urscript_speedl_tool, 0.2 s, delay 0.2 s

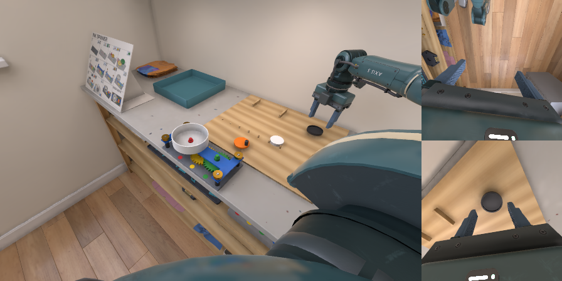R 413 380 544, 0 100 0, 43 0 -90, 67. L -370 305 -31, 0 100 0, -81 0 -59, 110. Base. Head -36 42. Camera 456, 0 67 75, 100 0 0

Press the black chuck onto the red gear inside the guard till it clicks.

speedl(in_tool([0.000, 0.000, 0.093, 0.00, 0.00, 0.00]), a=5) # right
rq_move(99) # right
speedl(in_tool([0.000, 0.000, 0.000, 0.00, 0.00, 0.00]), a=5) # left
rq_move(0) # left
set_base([0.000, 0.000, 0.00])
set_head([0.00, 0.00])
